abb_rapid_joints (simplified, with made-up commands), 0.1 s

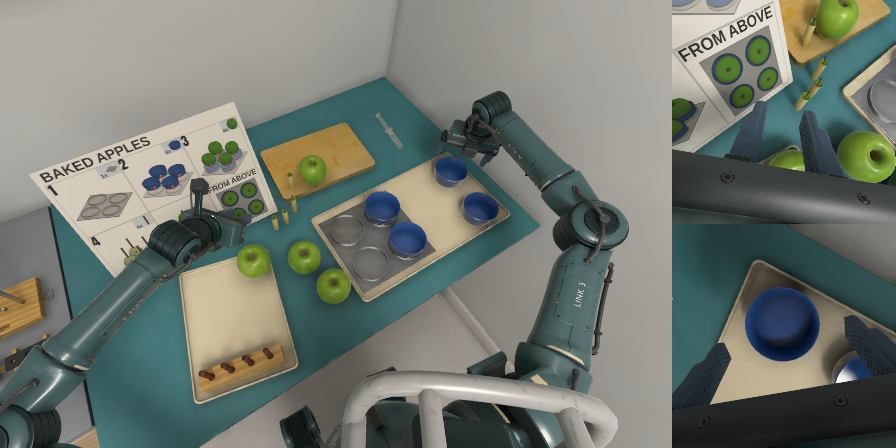R joints 111 52 -113 56 -87 80 44, 589 -507 107, 21 -18 -96, -66 -75 -1, 110. L joints 109 41 -103 96 -88 44 17, 595 94 148, 54 -47 -70, -66 -75 0, 32. Torso joints 249. Base. Camera 161 54 774, 46 -21 -86, -39 -92 2
T_ROB_R: MoveAbsJ [111.0,51.9,-112.8,56.1,-86.8,80.5,44.1], v10, fine, tool0;
T_ROB_R: g_MoveTo 109.8;
T_ROB_L: MoveAbsJ [108.5,41.2,-102.9,95.6,-88.2,43.7,16.6], v10, fine, tool0;
T_ROB_L: g_MoveTo 32.5;
Set_torso [248.8];
Set_base [0.0,0.0,0.0];

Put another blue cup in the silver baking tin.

T_ROB_R: MoveAbsJ [109.6,51.6,-113.1,56.3,-87.4,79.0,44.8], v60, fine, tool0;
T_ROB_L: MoveAbsJ [108.5,41.1,-102.9,95.5,-88.2,43.7,16.6], v10, fine, tool0;
Set_base [0.1,0.0,0.0];
